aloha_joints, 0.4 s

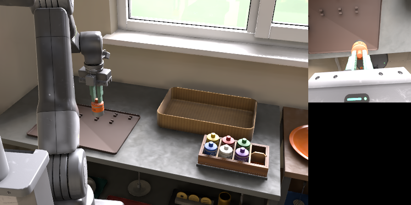R joints -13 38 84 0 58 23, 568 48 191, 0 0 -100, -18 -98 0, 14. Torso joints 479. Base. Camera -540 -289 858, 85 9 -51, 11 -99 0
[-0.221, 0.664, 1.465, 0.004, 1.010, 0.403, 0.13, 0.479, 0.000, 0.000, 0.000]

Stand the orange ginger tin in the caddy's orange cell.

[-0.027, 0.630, 1.526, -0.001, 0.985, 0.213, 0.00, 0.479, 0.000, 0.000, 0.000]
